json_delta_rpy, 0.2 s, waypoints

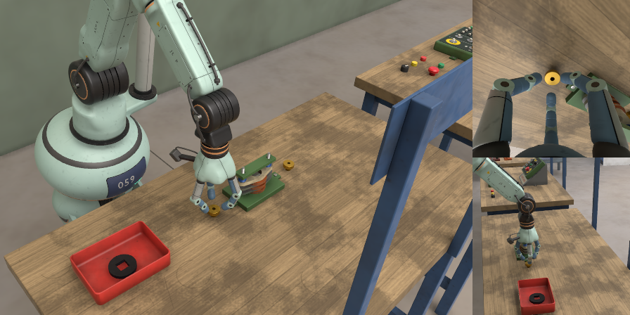R 404 -45 45, 0 1 -100, 13 99 1, 36, tips 0 -26 146, 22 13 147, -23 13 146. Base. Camera 911 -649 791, -47 63 -61, 78 62 5

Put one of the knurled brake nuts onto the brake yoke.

{"arm": {"position": {"x": -3.1, "y": 3.9, "z": -15.0}, "rotation": {"roll": 0.0, "pitch": 0.0, "yaw": -0.1}, "thumb": {"thumb_x": 0.0, "thumb_y": 0.5, "thumb_z": 0.1}, "index": {"index_x": -0.2, "index_y": 0.5, "index_z": 0.2}, "middle": {"middle_x": -0.4, "middle_y": 0.1, "middle_z": 0.1}}, "base": {"forward": 0.9, "left": 0.0, "turn_left": 0.0}}
